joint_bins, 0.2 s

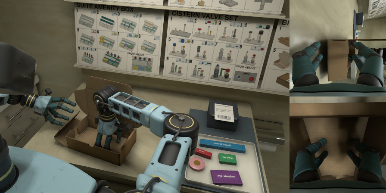R joints 86 15 -92 80 -93 86 75, 491 -12 17, 0 0 -100, -99 15 0, 52, tips 19 -34 131, 19 34 131, -19 34 131, -19 -34 131. L joints 82 60 -98 79 -24 53 -100, 563 196 68, 22 -86 -46, -7 -48 87, 83, tips 19 50 131, 19 -49 131, -19 -50 131, -19 49 131. Torso joints 652. Base. Camera -146 -289 690, 82 18 -55, 24 -97 2

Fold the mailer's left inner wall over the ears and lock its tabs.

128 128 128 128 128 128 128 127 128 128 128 128 128 128 128 128 128 128 128 128 122 128 131 135 133 119 126 190 128 128 128 128 128 128 128 128 128 128 128 128 128 128 128 128
